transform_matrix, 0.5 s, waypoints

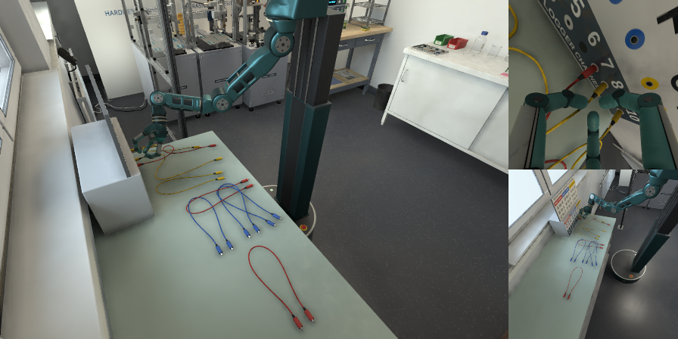R 697 -67 68, 65 2 -76, 41 -85 32, 20, tips 0 -18 137, 16 9 136, -16 9 137. Base. Camera 748 990 792, -38 -66 -64, -88 48 2
matrix: 0.642 0.406 0.650 0.697 0.520 -0.854 0.020 -0.067 0.563 0.325 -0.760 0.068; gripper: 0.020; thumb: 0.000 -0.018 0.137; index: 0.016 0.009 0.136; middle: -0.016 0.009 0.137
base: 0.000 0.000 0.000

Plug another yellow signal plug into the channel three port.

matrix: 0.642 0.406 0.651 0.698 0.520 -0.854 0.020 -0.067 0.564 0.325 -0.759 0.098; middle: -0.016 0.009 0.136
